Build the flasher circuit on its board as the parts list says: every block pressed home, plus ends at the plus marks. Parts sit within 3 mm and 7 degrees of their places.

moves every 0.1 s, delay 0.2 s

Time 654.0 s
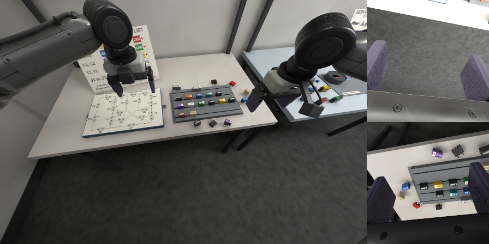C558 R564575311500600500401500484094e632542268 L462573326500600500599500515094e402538271 E491558

hold
B505500505
B517500517
B533500534
B547499547
B554497554
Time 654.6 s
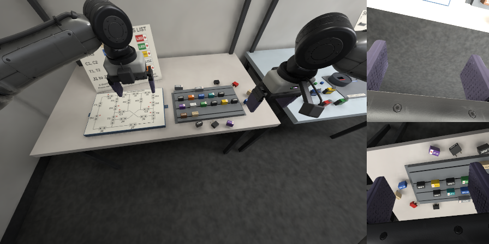C558 R557573317500600500402500480094e626540278 L454571327500600500598500519094e396536272 E491558

B553495553
B544494545
B530495530
B513497514
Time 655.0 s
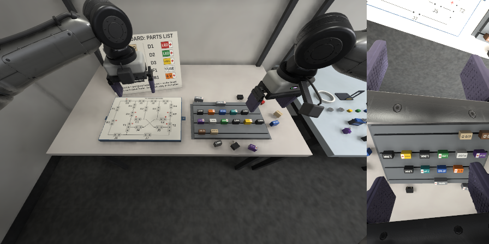C558 R563575315500600500402500482094e634543268 L461573327500600500598500518094e404539269 E491558

hold
hold
hold
hold
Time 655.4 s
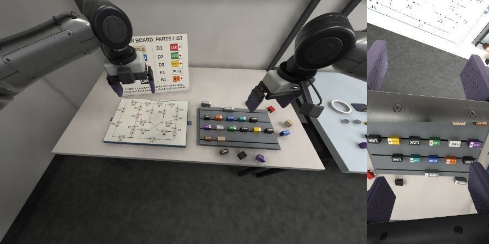C558 R565577310500600500401500485094e633544267 L463575324500600500599500515094e403540270 E491558

hold
hold
hold
hold
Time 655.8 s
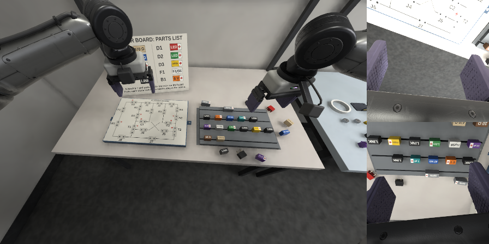C558 R565577311500600500401500484094e633544267 L463574325500600500599500516094e403540270 E491558

hold
E492497
E471489
E448479
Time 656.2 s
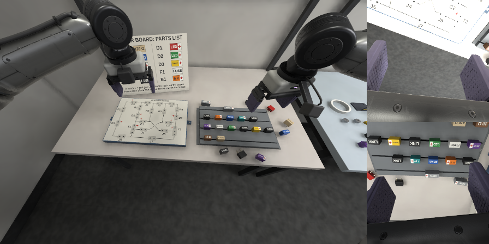C558 R565577311500600500401500484094e633544268 L463574326500600500599500516094e403540271 E490558

E436475
E448479
hold
hold
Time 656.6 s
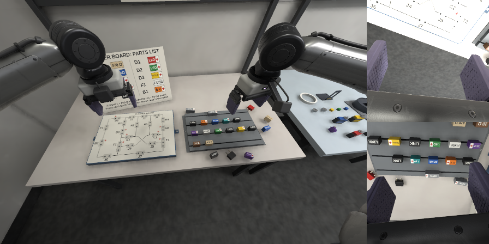C555 R549578317500600500405500468094e624545286 L446575314500600500595500532094e397541250 E479554

hold
hold
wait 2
R503504498500499500460 L490500498500498500500
R507510495500498500460 L478500496500495500500
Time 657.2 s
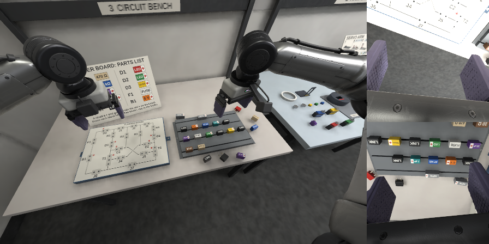C551 R542575326500600500409500458094e619543303 L439573312500600500591500542094e397539243 E475552

R513519490500492500460 L460500491500491500500
R519527486500486500500 L445500485500488500500
R526536481500479500460 L431500478500484500500e470504462
R531543478500474500460 L422500471500482500500e469504456
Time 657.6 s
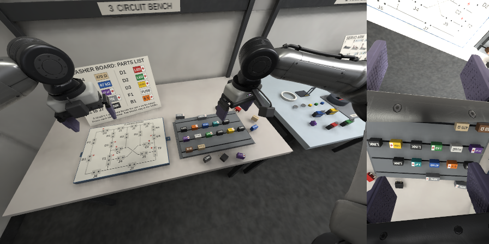C551 R544579324500600500411500454086e622545301 L431573310500600500588500548094e393540239 E475552

R533547475499470500466 L418500463500481500500e469505449
R533549475499469500500 L418500456500480500500
R529552479500470500500 L423500451500480501500
R524553483500472499500 L429500448499481501500
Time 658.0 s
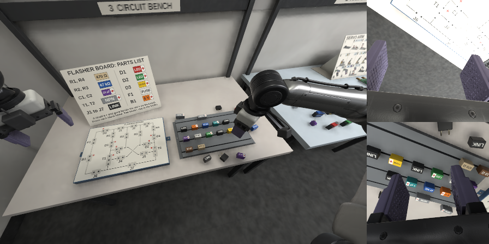C551 R558599314500600500438500422054e638560289 L395573297501600501571499570094e377543215 E475552

R516547489500476499500 L440500451499483500500e485509452
R509540494500481500500 L451499456500486500500e490506458
R504529498500488500500 L466499467500490501500
R502518499500495500500 L478500478500493501500
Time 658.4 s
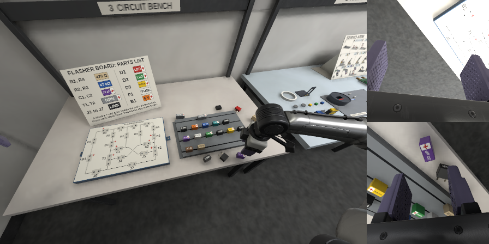C551 R567619308500600500471500404039e644568282 L368573276501600500550499586094e370547195 E475552

R500508501 L490500489
hold
R500500501
hold
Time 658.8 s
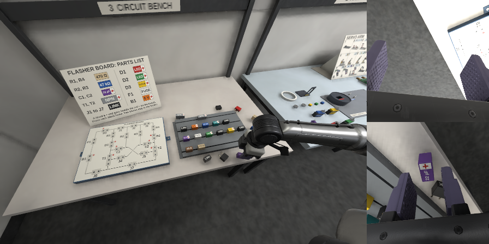C551 R567626307500600500478500402034e644569282 L360573268500600501543499590094e369549190 E475552

R500500500
R500506500500502500500
R500512501500503500494
R500516501500503500500
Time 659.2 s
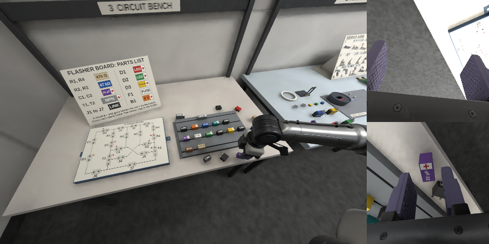C551 R567627307500600500477500403034e644569282 L360573268500600501543500590094e369549190 E475552

R499517501500503500500
R500514500
R500509500
R500504500
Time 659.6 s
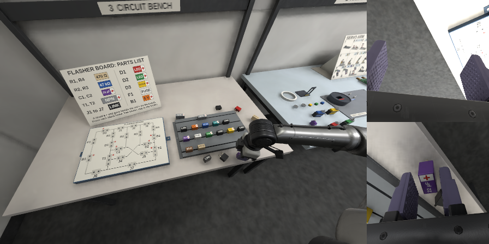C551 R567634308500600500473500404028e643570283 L360573268500600501543500590094e369549190 E475552

R500501500500500500472
hold
R500500500
hold
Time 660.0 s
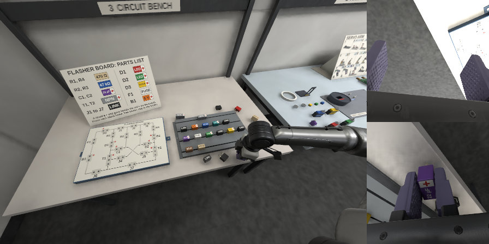C551 R567635308500600500473500404017e643570284 L360573268500600501543500590094e369549190 E475552

R500499500
R500494500
R498486500
R492474501
R481466503500499500500e488486515
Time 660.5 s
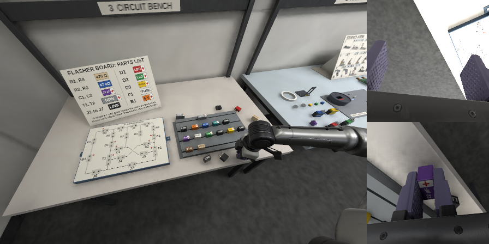C551 R567633308500600500473500404017e643570283 L360573268500600501543500590094e369549190 E475552

R462472506500496500500e471478535
R444484510500494500500
R434495510500492500500
R432498510500491500500
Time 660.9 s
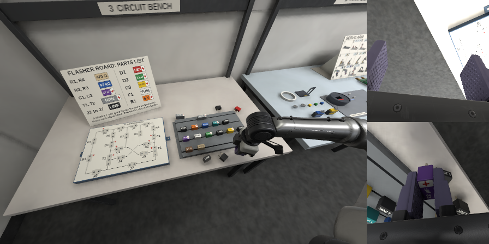C551 R556622309500600500477500403017e632563296 L360574268500600501543500590094e369549190 E475552

R433500509500491500500e432486542
R433500510500490501500e433488534
R433500510500490501500e432494528
R432500510500490501500e432496522
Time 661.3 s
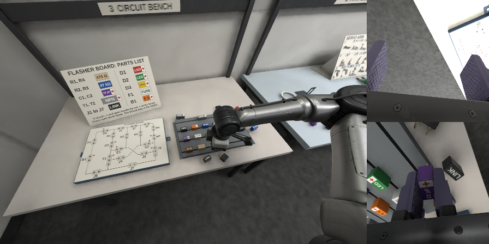C551 R529621314501600500489500401017e604557314 L360574268500600500543500590094e369549190 E475552

R432501510500491501500
R433501510500491501500
R433500510500490501500
R433500510501490500500e435504502
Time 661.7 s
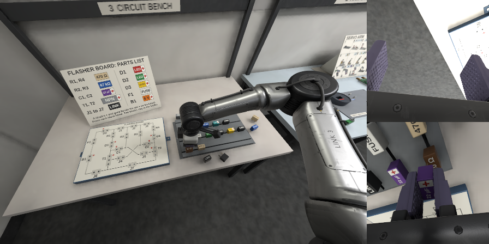C551 R500621318500600500503500400017e576556322 L360573268500600500543500590094e369549190 E475552

R433501511501491500500e434504497
R434501511501492501500e436505492
R442506509500494501500
R453509508
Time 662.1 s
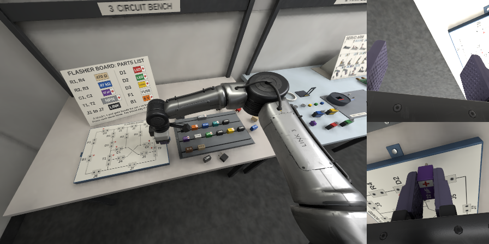C551 R473621322501600500516500401017e549558321 L360573268500600501543500590094e369549190 E475552

R471513506
R487514504
R497509503
hold
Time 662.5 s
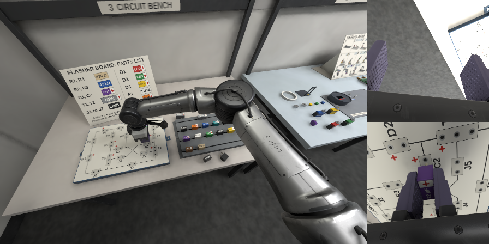C551 R455624324500600500520500402017e535562318 L359572268500600501543500590094e369548190 E475552

R501500501500499500500
hold
hold
hold
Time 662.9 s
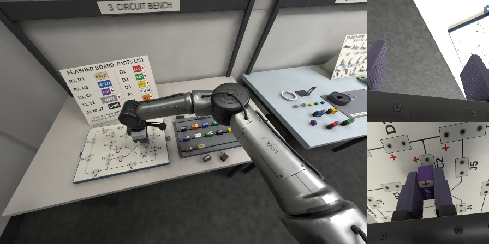C551 R455626324500600500521500402017e535563318 L360572268500600501543500590094e369548190 E475552

hold
R499502500
R499504500
R499506499500500501500
R499506499
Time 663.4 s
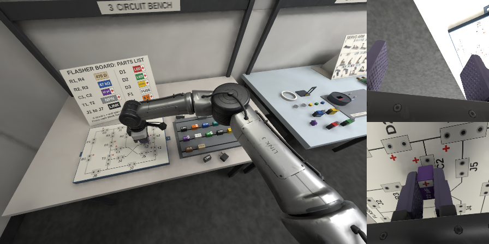C551 R455626324500600500521500402017e535564318 L360573268500600501543500590094e369549190 E475552

R500506500
R500505500
R500506500
R500506500
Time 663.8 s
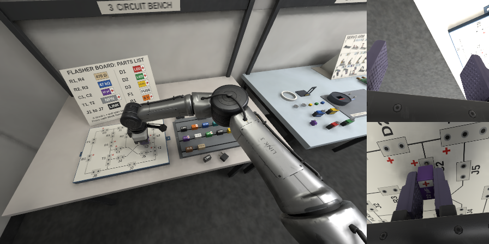C551 R455629324499600500521500402017e535565318 L360573268500600501543500590094e369548190 E475552

R500507500
R500506500
R500506500
R500506500
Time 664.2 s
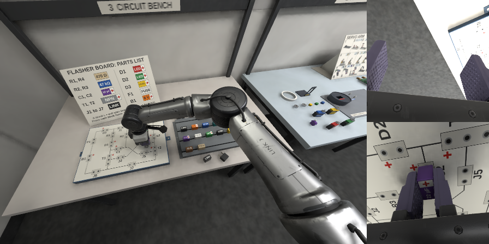C551 R455631324499600500521500402017e535567318 L360573268500600501543500590094e369549190 E475552

R500507500
R500509500
R500512500e498504500
R500513500e498503499 Le500496499
hold
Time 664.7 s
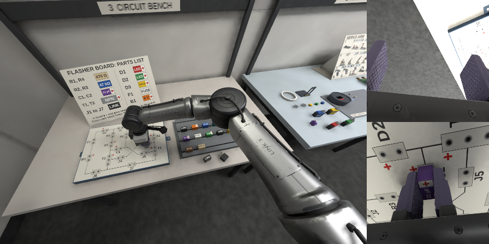C551 R455632324500600500521500402017e534567318 L360573268500600501543499590094e369548189 E475552

R500500499
R500500500
hold
hold
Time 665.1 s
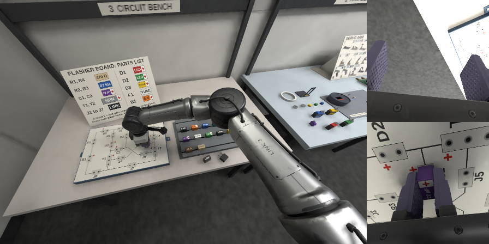C551 R455633324499600500521500402017e534567318 L360574268500600501543500590094e369549189 E475552

hold
hold
R500500500500500500510
hold
hold
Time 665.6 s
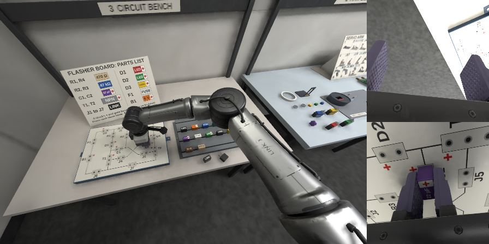C551 R455633324500600500521500402017e534567318 L360573268500600501543500590094e369548189 E475552

L500500500
hold
R500495500
R501488500
R510479499500501500500
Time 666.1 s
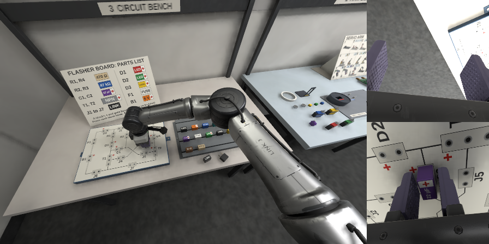C551 R455633324500600500521500402027e534567318 L360573268500600501543500590094e369548189 E475552

R525474496500504500528
R545479493500510500500
R562490491500518500500e558482511
R571498489500524500500
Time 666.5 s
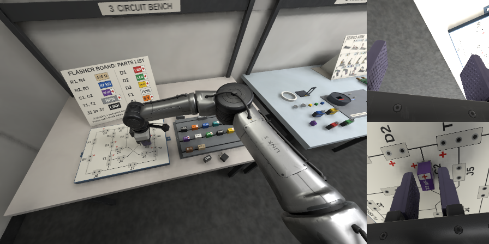C551 R462624323499600500517500401028e545561321 L360573268500600501543499590094e369548189 E475552

R574500488499526500500
R574501487499526499500
R574501487499527499500e571496493
R574501488499527499500e572496487
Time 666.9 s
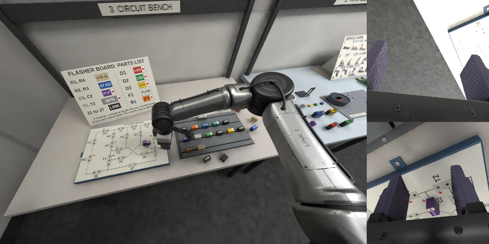C551 R486623319499600501488501401055e566557323 L360574268500600501543499590094e369549189 E475552

R574501488499526499500
R574501488499526499500
R573501488500526499500
R567505489500522499500
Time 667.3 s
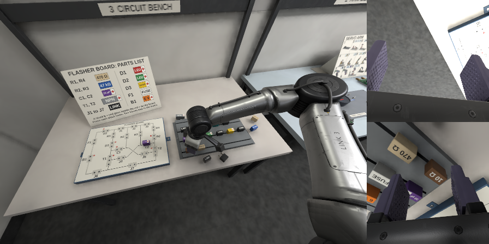C551 R520623313499600500449500414055e604557315 L360574268500600501543499590094e369549189 E475552

R556511490499516499500
R538516493499509500500
R519518496e517507487
R506514499
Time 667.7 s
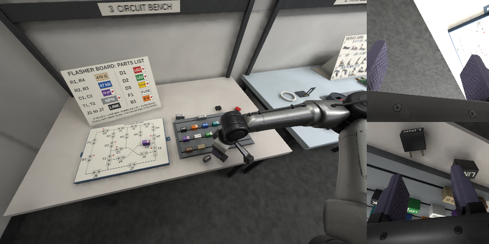C551 R544625310500600500428500430055e623562304 L360574268500600501543499590094e369549189 E475552

R501507501500500499500
hold
hold
R500501499500500500487
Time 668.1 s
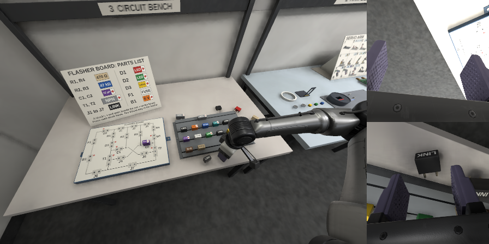C551 R549630309500600500426500433055e628564301 L360574268500600501543499590094e369548189 E475552

R499505499
R499511499
R499517500
R500521500
